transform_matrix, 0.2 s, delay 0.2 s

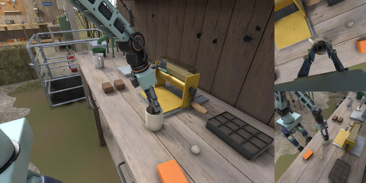R 574 41 128, 33 -4 -94, -11 -99 1, 40. Camera 282 -384 492, 38 77 -51, 89 -46 -2
matrix: 0.939 -0.106 0.327 0.574 -0.099 -0.994 -0.040 0.041 0.329 0.005 -0.944 0.128; gripper: 0.040

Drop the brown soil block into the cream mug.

matrix: 0.939 -0.107 0.328 0.574 -0.100 -0.994 -0.039 0.041 0.330 0.004 -0.944 0.123; gripper: 0.038
